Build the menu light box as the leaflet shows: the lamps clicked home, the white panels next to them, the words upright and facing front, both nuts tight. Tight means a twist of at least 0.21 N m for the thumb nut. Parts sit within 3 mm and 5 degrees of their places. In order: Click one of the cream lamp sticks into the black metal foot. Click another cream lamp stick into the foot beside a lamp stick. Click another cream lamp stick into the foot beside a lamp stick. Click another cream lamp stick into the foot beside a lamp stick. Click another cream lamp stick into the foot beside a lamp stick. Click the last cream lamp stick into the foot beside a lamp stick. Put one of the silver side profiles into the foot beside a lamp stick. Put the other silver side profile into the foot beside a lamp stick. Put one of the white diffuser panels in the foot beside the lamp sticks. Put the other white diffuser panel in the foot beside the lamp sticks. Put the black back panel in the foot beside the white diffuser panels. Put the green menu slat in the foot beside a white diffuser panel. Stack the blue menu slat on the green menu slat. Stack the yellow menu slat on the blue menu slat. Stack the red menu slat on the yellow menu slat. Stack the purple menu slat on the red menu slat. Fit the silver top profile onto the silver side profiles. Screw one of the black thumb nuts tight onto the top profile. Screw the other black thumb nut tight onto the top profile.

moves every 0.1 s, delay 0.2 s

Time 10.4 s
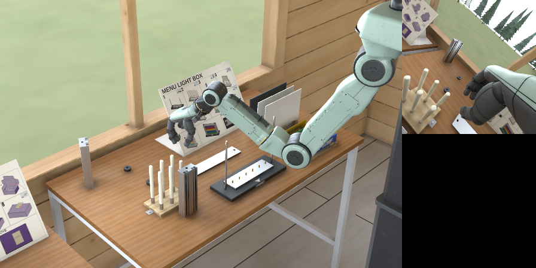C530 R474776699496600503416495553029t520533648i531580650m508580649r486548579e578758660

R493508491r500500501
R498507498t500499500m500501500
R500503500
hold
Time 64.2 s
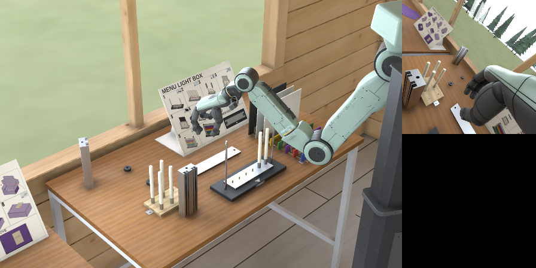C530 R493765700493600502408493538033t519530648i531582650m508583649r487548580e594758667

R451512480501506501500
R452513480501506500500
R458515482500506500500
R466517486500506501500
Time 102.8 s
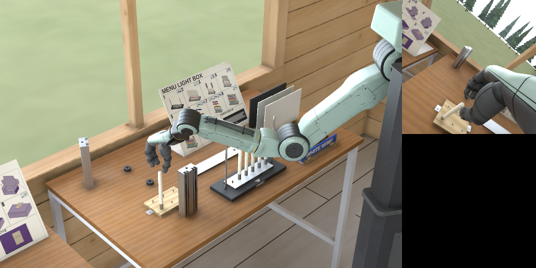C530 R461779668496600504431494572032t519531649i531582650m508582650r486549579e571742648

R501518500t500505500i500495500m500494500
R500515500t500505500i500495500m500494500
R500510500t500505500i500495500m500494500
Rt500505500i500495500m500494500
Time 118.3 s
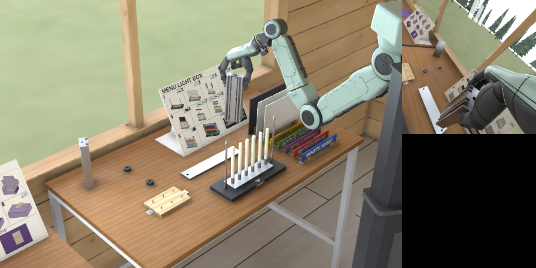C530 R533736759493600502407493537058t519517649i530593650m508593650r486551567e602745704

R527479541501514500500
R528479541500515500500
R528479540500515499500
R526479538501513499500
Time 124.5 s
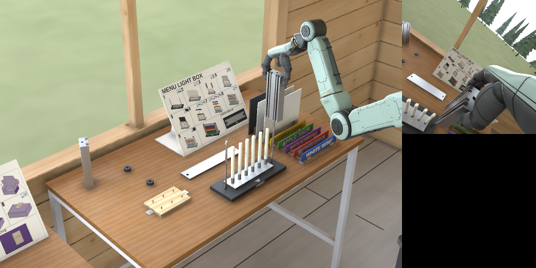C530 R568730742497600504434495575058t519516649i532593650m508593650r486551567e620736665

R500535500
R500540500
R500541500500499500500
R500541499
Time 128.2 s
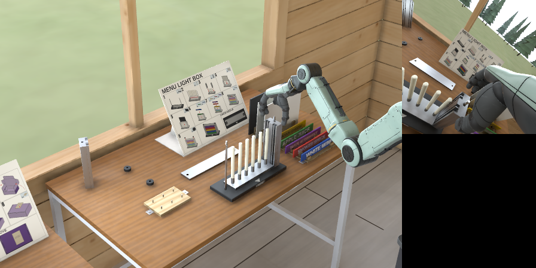C530 R569770742497600503435495576083t520505649i530607650m509607650r486548580e628751651

R519480508500517500500
R520482509500518500500
R520487510500519500500
R519491511501519499500
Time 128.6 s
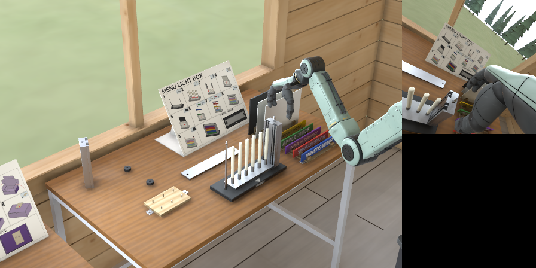C530 R576762745497600504455495589084t520505649i530607650m509608650r486548580e628750652

R519496512501518499500
R519500514500518499500
R520505515500519499500
R521509516501519500500
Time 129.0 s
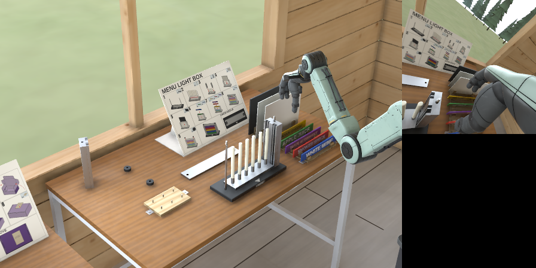C530 R585758750498600505482494598084t520505649i530607650m509608650r486548580e627749653

R522512517501518500500
R524511517501518499500
R526510517501519499500
R528509517501519499500
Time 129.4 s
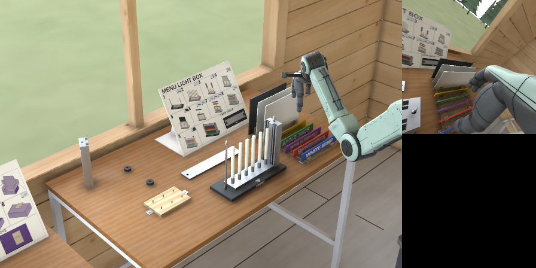C530 R595762758499600506510494599084t520505649i530607650m509608650r486548580e628748655

R529506517501517499500
R528504515500516499500
R522502511500512499500
R515500507501508500500
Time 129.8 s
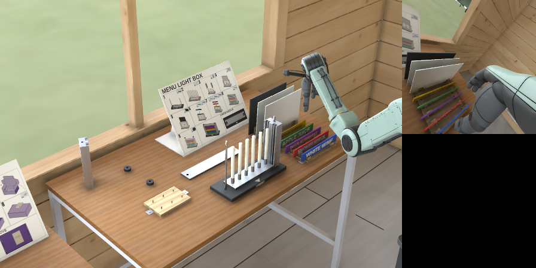C530 R607766765502600506537494593084t520505649i530607650m509608650r486548580e629745660

R507500503501504500500
R502500501
R500500500500500499500
hold
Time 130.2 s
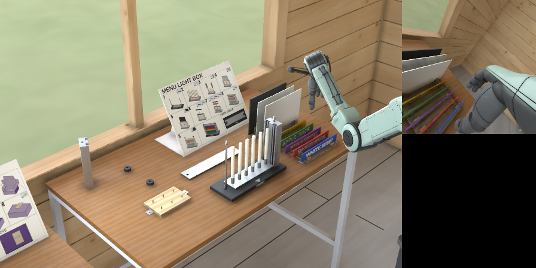C530 R613766768502600506547493588084t520505649i530607650m509608650r486548580e630744661

hold
B502500503
B506500509
B511500515
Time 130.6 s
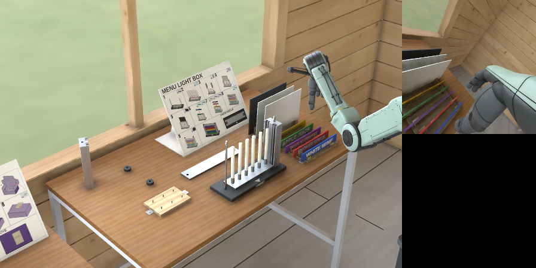C530 R613766768503600506547493588084t520505649i530607650m509608650r486548580e629744661

B515500521
R498501501 B519500528
B523501534
B526501539
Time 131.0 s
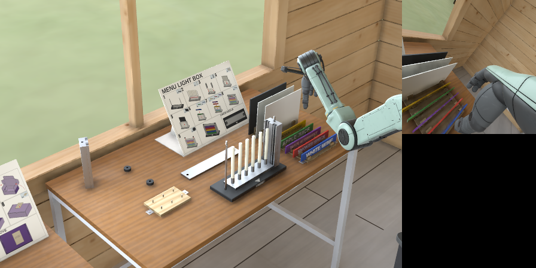C530 R599766771503600507541493591084t520505649i530607650m509608650r486548580e623744665

B530501543
R499501500 B533502547
B537502552
B539502555
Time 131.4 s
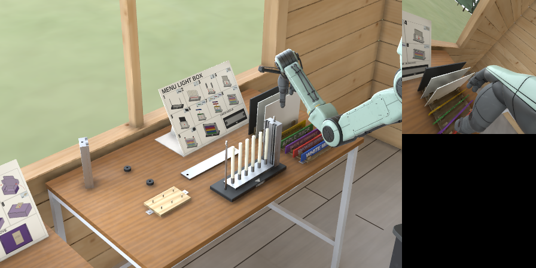C530 R575766773502600507530493595084t520505649i530607650m509608650r486548580e607744672

B541502559
B543503562
R499499499 B546503564
B547503565
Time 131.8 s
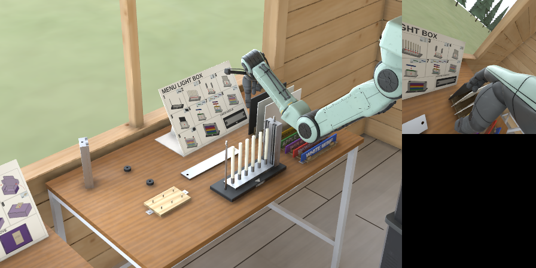C530 R536766772501600507513493599084t520505649i530607650m509608650r486548580e585744678

B547503567
B547503568
B548503567
B548503567
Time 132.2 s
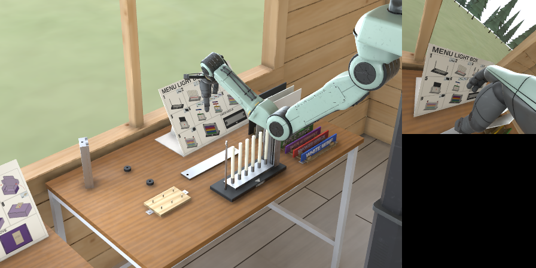C530 R486766760499600507490493599084t520505649i530607650m509608650r486548580e559744680

B547503567
B545503565
B544503563
B542503560
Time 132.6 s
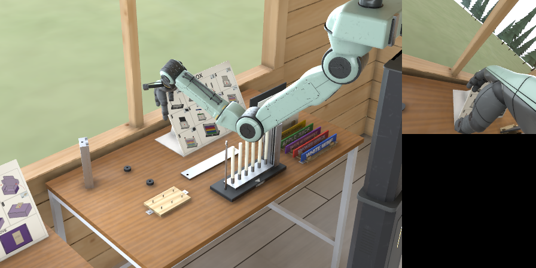C530 R445766740498600507470493595084t520505649i530607650m509608650r486548580e533744677

B541503556
B538502552
B535502548
B531502545
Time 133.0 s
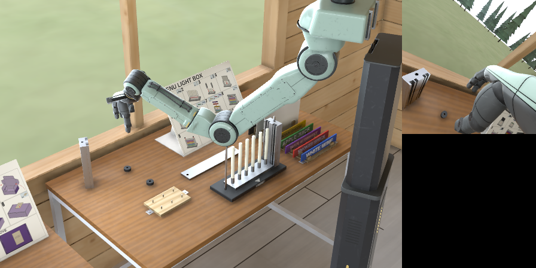C530 R413766716497600506453493588084t520505649i530607650m509608650r486548580e511744670

R501499500 B528502539
B524502533
B520501528
R501500501 B517501522
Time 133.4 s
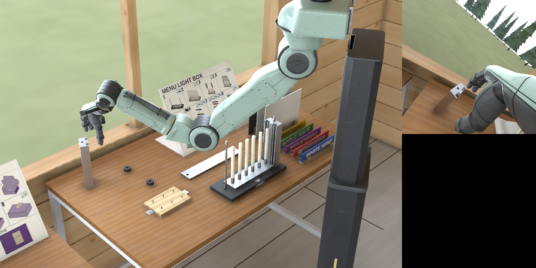C530 R394766695496600506442493581084t520505649i530607650m509608650r486548580e497743662

B513501518
R501499502 B508501513
R502499501
hold
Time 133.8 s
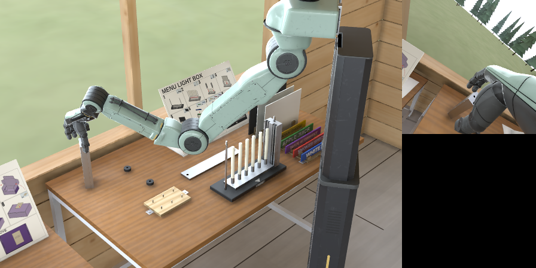C530 R386766687496600506438493578084t520505649i530607650m509608650r486548580e490744659

hold
hold
hold
hold
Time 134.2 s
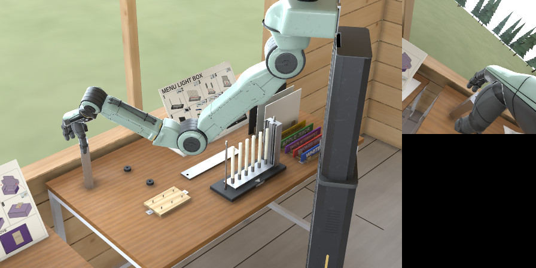C530 R386766687495600505438493578084t520505649i530607650m509608650r486548580e491744659

hold
hold
hold
hold
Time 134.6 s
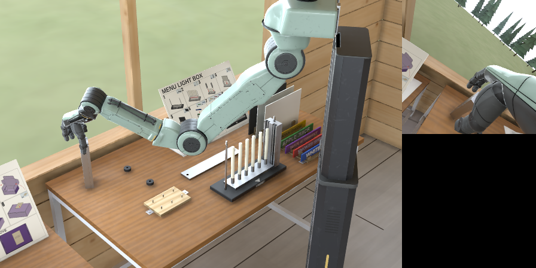C530 R386766686495600505438493578084t520505649i530607650m509608650r486548580e491744659

R499498507500503500500
R498496515500507500500
R497495525500511500500
R497496533500515500500
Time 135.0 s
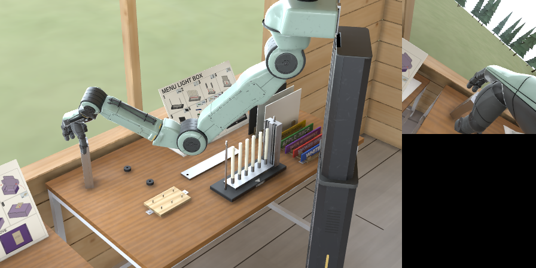C530 R386766688496600506440493580084t520505649i530607650m509608650r486548580e489742660

R499502536501517500500
R501509536501518500500
R503513529501516501500
R503514522501513501500
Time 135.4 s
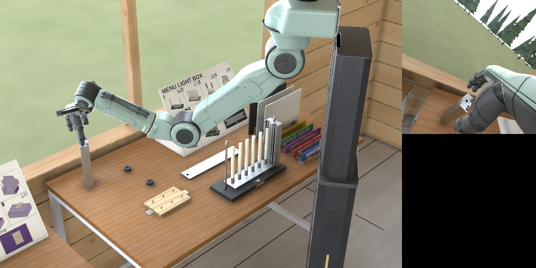C530 R385766703497600507460493592084t520505649i530607650m509608650r486548580e484736665

R502514512501508500500
R501512504
R500507500
R500502499500500500500
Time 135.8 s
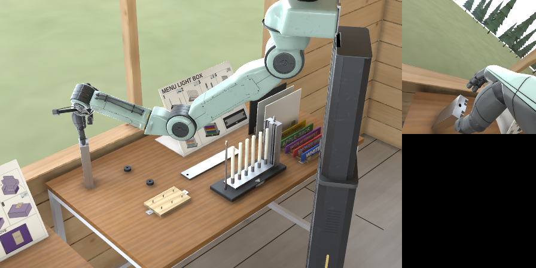C530 R386772711498600508476492597084t520505649i530607650m509608650r486548580e482734667

hold
hold
R500507500t500503500m500498500
R500516500t500506500i500496500m500495500
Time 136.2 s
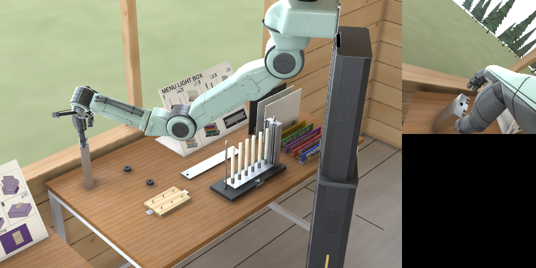C530 R386773711498600508476492597084t520505649i530607650m509608650r486548580e482734666

R501524500
R500528500500500501500t500505500m500495500
R500524500t500505500i500496500m500495500
R500515500m500495500
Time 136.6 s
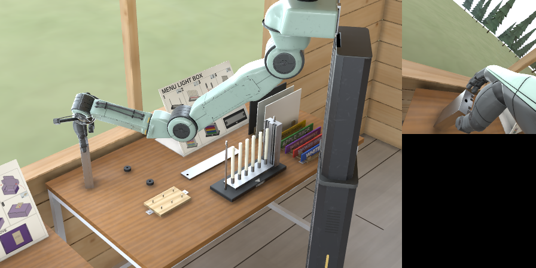C530 R386784711498600508476492597072t520511649i530603650m508602650r486548580e484736666

R500507500t500504500i500496500m500495500
Rt500504500i500496500m500499500
Rt500504500i500496500m500501500
Rt500504500i500495500
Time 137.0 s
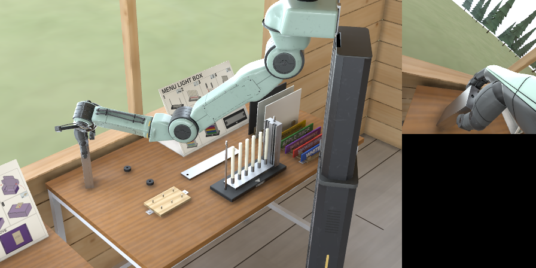C530 R386787711498600508476492597064t520516649i530599650m508598650r486548580e484736666

Rt499500500i501500500m500499500
Rt500512499i500494499m499492499r500500498
Rt502526495i499487498m499486497r500500496
Rt503535492i498482498m499483496
